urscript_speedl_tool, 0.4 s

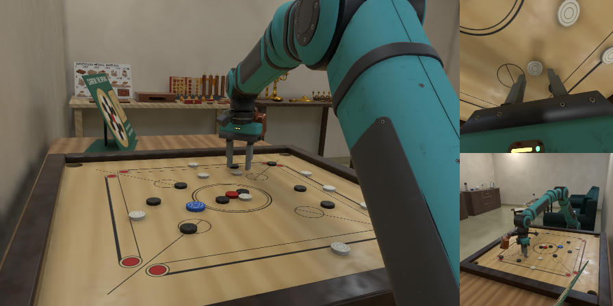R 38 261 960, 0 100 0, -92 0 40, 45. Base. Camera 289, 1 23 97, 100 -5 0

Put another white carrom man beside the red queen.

speedl(in_tool([-0.002, 0.001, 0.028, 0.00, 0.00, 0.00]), a=5)
rq_move(151)
set_base([0.000, 0.000, 0.000])
